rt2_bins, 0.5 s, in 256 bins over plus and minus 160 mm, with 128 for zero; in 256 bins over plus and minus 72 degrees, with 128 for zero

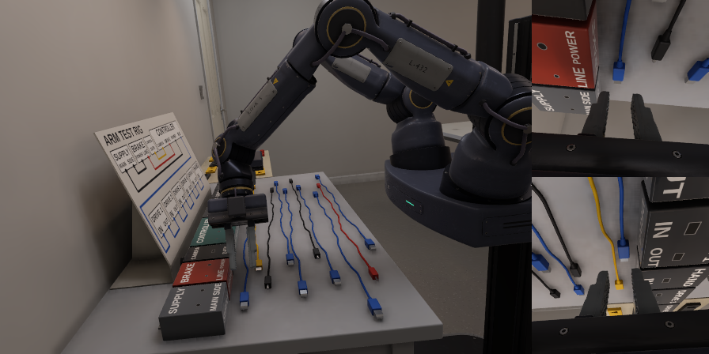R 568 -341 68, 1 -57 -82, 100 2 0, 25. L 565 240 70, -1 57 -82, -100 -2 0, 25. Base. Camera 505 812 371, 0 -97 -25, -99 2 -10

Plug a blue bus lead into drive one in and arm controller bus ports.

0 121 113 115 127 128 127 197 128 128 128 128 128 128 198 128 128 128
